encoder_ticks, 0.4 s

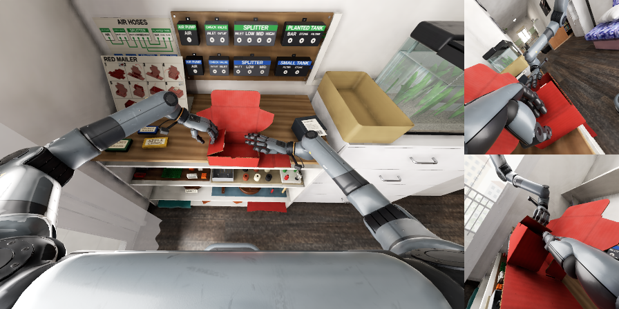R joints 19 40 -25 80 119 -55 -78, 553 -128 808, 9 60 -79, 36 72 59, 27, tips 55 104 74, 33 141 99, 6 153 101, -22 141 99. L joints 48 55 -52 93 109 -60 -59, 562 109 900, 0 -16 -99, 1 99 -16, 26, tips 17 -25 123, 25 -66 124, 6 -69 124, -15 -72 121. Torso joints 679. Base. Head 0 55. Camera 120 1 1423, 57 0 -82, 0 -100 0
2263,2502,1759,2956,3406,1427,1166,27,55,104,74,33,141,99,6,153,101,-22,141,99,2596,2669,1459,3104,3292,1367,1374,26,17,-25,123,25,-66,124,6,-69,124,-15,-72,121,679,0,0,2048,2047,2674

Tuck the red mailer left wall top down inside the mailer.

2266,2495,1752,2942,3400,1424,1160,29,61,101,74,33,143,96,6,153,101,-21,140,101,2612,2636,1426,3090,3249,1375,1404,39,17,-21,124,26,-74,125,6,-78,126,-15,-72,121,679,0,0,2048,2047,2674
